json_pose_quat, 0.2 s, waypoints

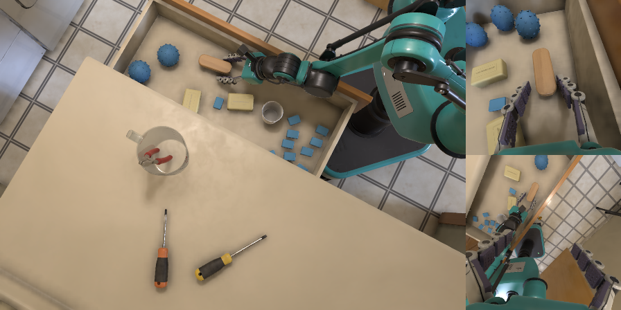R 495 -297 1135, 0 0 -100, -34 -94 0, 116. L 599 -224 756, 57 -41 -71, -59 -81 0, 57. Camera 703 182 1951, -4 -11 -99, -96 29 0
{"right": {"position": [0.495, -0.297, 1.135], "rotation": [0.000, 0.985, -0.173, 0.001], "gripper": 0.116}, "left": {"position": [0.599, -0.224, 0.756], "rotation": [0.116, 0.879, -0.285, 0.364], "gripper": 0.057}}

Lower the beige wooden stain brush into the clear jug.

{"left": {"gripper": 0.020}}
